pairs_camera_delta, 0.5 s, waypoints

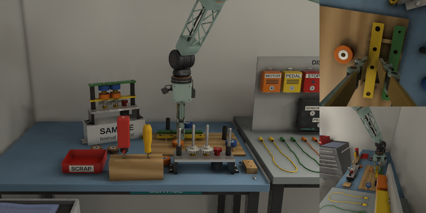R 94 121 1526, 0 96 29, 0 -29 96, 27. Camera 563, 0 -96 -29

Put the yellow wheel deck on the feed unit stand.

position x=+1 y=-24 z=-12 grip=-10
